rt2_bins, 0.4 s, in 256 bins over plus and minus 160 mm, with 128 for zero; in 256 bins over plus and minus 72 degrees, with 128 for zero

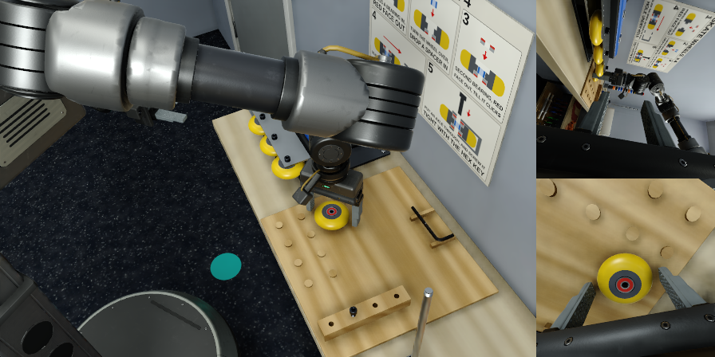R 377 -435 766, 0 0 -100, -5 100 0, 90. L 409 -39 882, 13 -99 0, 0 0 100, 46. Camera -185 -747 1605, 52 43 -74, 51 -85 -13

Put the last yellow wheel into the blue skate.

0 128 128 128 127 128 128 145 128 128 128 128 128 128 149
